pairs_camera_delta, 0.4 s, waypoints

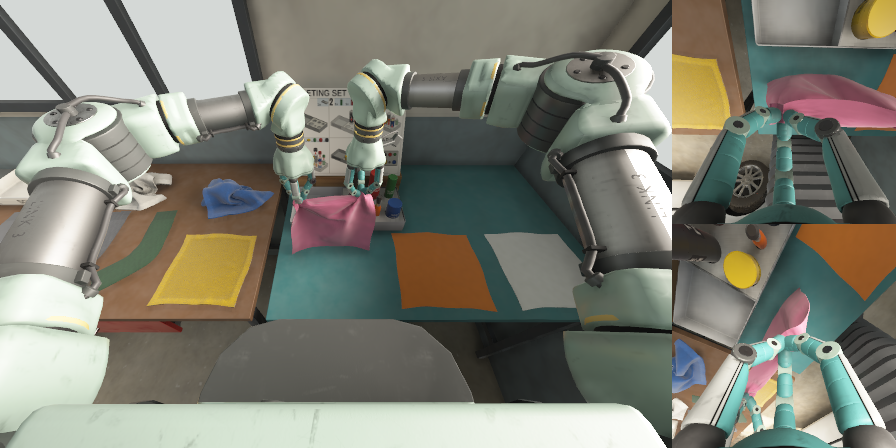R 67 -90 591, 0 64 77, 3 77 -64, 0, tips 0 -4 147, 5 3 144, -10 7 147. L -97 -73 594, 0 64 77, 85 -40 33, 2, tips 0 7 147, 11 -6 147, -6 -4 146. Base. Head 0 50. Camera 652, 0 -64 -77

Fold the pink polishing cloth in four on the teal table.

R: position x=+0 y=-7 z=-9 rotation rx=+0.0 ry=+0.0 rz=-0.1 grip=+27 thumb thumb_x=+0 thumb_y=+24 thumb_z=-17 index index_x=-24 index_y=-14 index_z=-20 middle middle_x=+29 middle_y=-19 middle_z=-24 | L: position x=+0 y=-6 z=-8 rotation rx=-0.1 ry=-0.1 rz=+0.0 grip=+27 thumb thumb_x=+0 thumb_y=-25 thumb_z=-17 index index_x=-32 index_y=+18 index_z=-25 middle middle_x=+29 middle_y=+16 middle_z=-25 | base forward=+0 left=+0 turn_left=+0.0 | head pan=-0.1 tilt=+0.0
